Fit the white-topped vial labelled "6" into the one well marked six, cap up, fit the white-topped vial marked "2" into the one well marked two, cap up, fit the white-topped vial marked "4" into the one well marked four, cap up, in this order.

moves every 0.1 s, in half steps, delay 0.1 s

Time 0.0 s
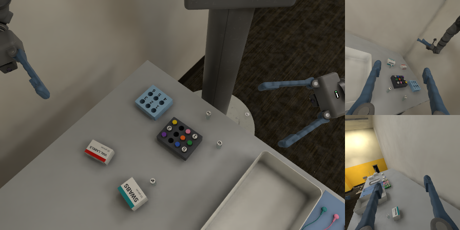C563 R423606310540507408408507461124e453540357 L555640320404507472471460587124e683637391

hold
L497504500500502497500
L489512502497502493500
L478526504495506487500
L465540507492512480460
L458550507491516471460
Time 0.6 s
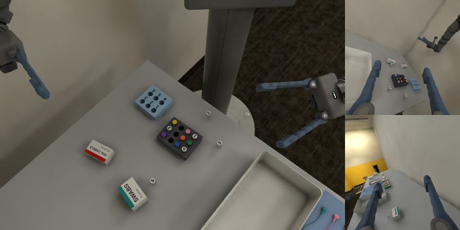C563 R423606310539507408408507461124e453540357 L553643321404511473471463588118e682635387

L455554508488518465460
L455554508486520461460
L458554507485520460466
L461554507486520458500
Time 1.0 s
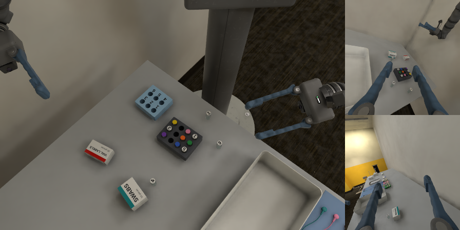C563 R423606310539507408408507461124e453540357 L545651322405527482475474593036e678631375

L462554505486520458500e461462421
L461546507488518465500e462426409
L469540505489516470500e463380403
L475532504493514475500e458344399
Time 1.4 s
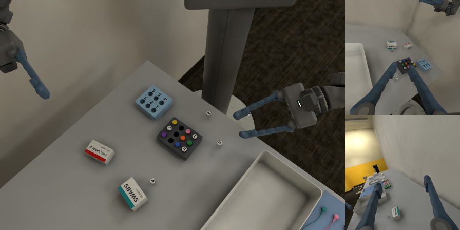C563 R423606310539507408408507461124e453540356 L538660323411545490481486597034e672621361

L483530503492512477500e443320403
L483534503492510477500e410296402
L486544500491512474500e365276407
L489552495490512469500e327280419
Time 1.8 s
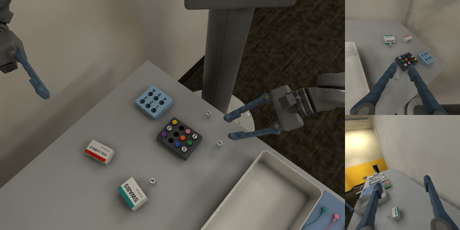C563 R423606310539507408408507461124e453540356 L534665325416555494487492599034e659590344

L493558490490510469500e324326441
L491558489490510473500e347390460
L493550490494506481500e394448476
L493540495e437484485
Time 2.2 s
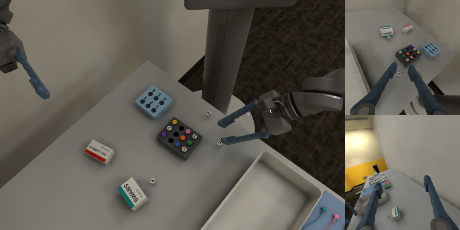C563 R423606310539507408408507461124e453540356 L531674324425566496493498600034e635569336

L497526498e470500491
L497516500e489508495
L498508499498500499500e497506498
hold
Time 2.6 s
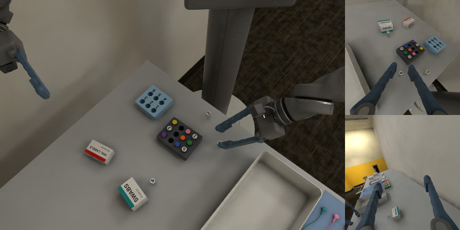C563 R423606310539507408408507461124e453540357 L531678323427569496494499600034e632570335

hold
hold
hold
hold
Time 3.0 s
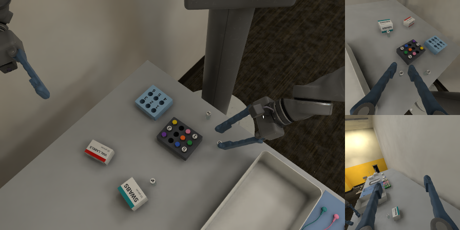C563 R423606310539507408408507461124e453540357 L531678323428569495494500600034e632570335

L497506500
L496514499
L493526500e489522492
L492536501e490534490
L492538501e493536490
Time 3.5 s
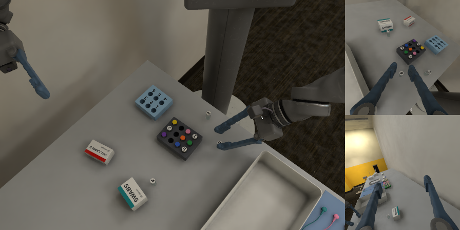C563 R423606310539507408408507461124e453540357 L530681323428569495494500600034e630573334

L494534501e493532493
L498524499e498524496
L500516500e502518497
L500510500e504512498
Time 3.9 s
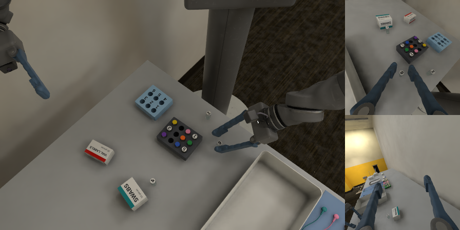C563 R423606310539507408408507461124e453540357 L529686323428569495494500600034e630578333

L500506500e503510500
hold
hold
hold
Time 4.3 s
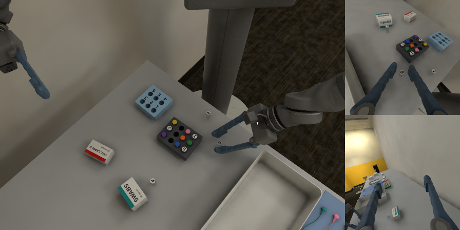C563 R423606310540507408408507461124e453540357 L529687323427569495494500600034e630579333

L500502500500500500466
hold
hold
hold
hold
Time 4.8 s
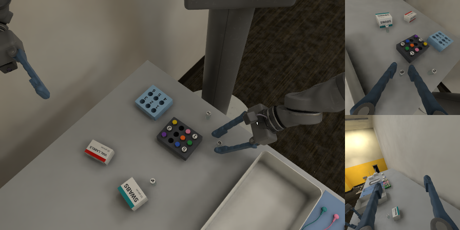C563 R423606310539507408408507461124e453540357 L529687323427569495494500600032e630579333

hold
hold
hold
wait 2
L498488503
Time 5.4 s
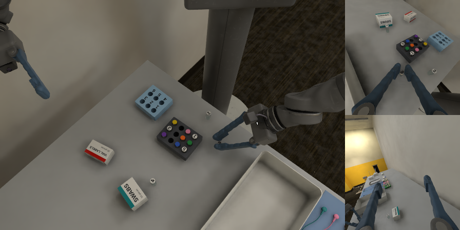C563 R423606310539507408408507461124e453540357 L529687323427569495494500600012e630579333

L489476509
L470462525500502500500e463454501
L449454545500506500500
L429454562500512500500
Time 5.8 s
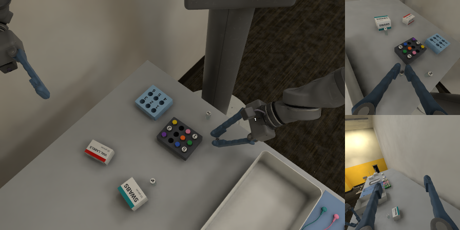C563 R423606310539507408408507461124e453540357 L525682327427569496495500600013e625573333

L414458576500518500500
L407466583500524500500
L403472588500528500500
L402478590500530500500
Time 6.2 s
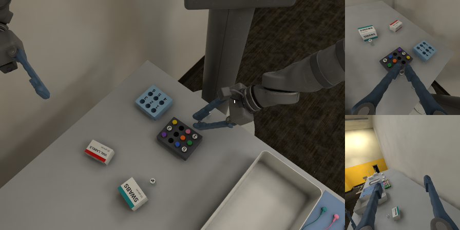C563 R423606310539507408408507461124e453540357 L510676339428569505506500600012e610566333

L401482591502532501500
L401486591502532501500
L401492591502530501500
L402496590500526500500
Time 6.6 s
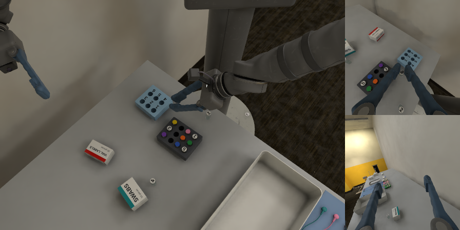C563 R423606310539507408408507461124e453540357 L494674354430569518524500597012e597568333

L405500585500522500500
L417504576500516500500
L432506562499510502500
L452510544499506502500
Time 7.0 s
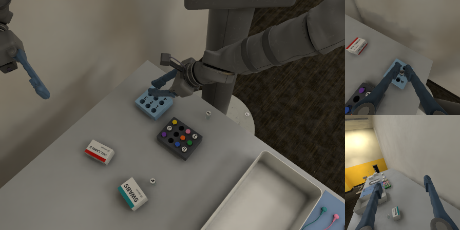C563 R423606310539507408408507461124e453540357 L480674367432569525534500594012e582570336

L468510528
L482510514
L493508507
hold
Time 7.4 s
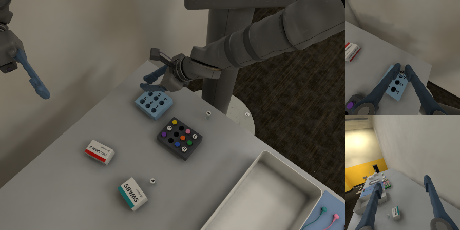C563 R423606310539507408408507461124e453540357 L476676371432569526535500594012e576571338

hold
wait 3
L500504500
L500508500
L500510500
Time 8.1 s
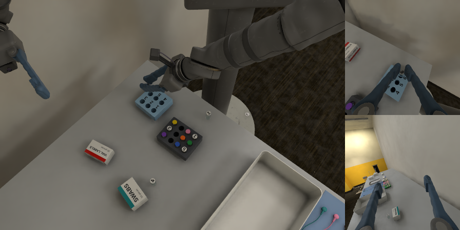C563 R423606310540507408408507461124e453540357 L476676371432569526535500594012e576572338

L500512500
L500512500
L502514501
L500514500
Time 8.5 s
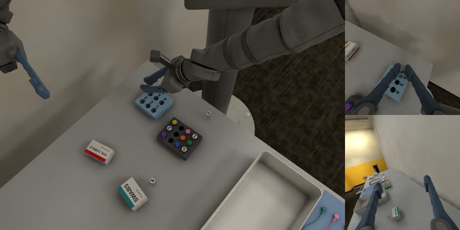C563 R423606310539507408408507461124e453540357 L476678371432569526535500593012e575573337

L500514500
L500514500
L500514500
L500514500
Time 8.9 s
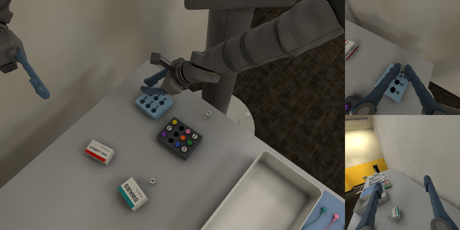C563 R423606310539507408408507461124e453540357 L476681371432569526535500594012e574575337

L500514500
L500514500
L500514500
L500512500
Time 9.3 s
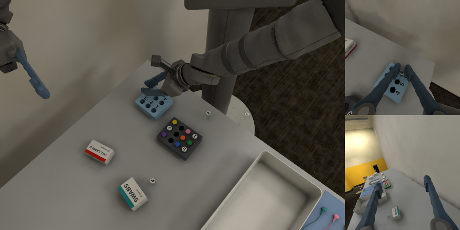C563 R423606310539507408408507461124e453540357 L476683371432569526535500594012e574577337

L500512500
L500512500
L500514500
L500512500
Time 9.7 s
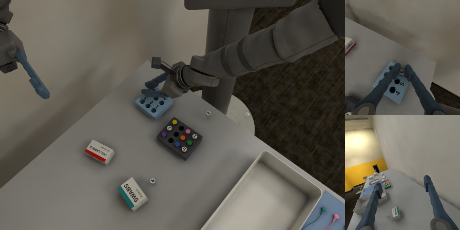C563 R423606310539507408408507461124e453540357 L476685371432569526535500594012e574579337

hold
hold
hold
hold
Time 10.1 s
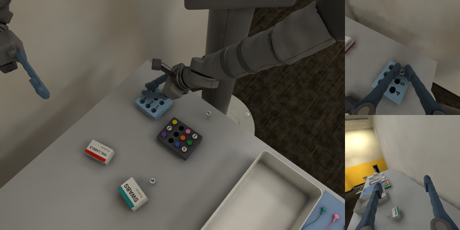C563 R423606310540507408408507461124e453540357 L476686371432569526535500594012e573579337

L500500500500500500513
hold
hold
hold
hold
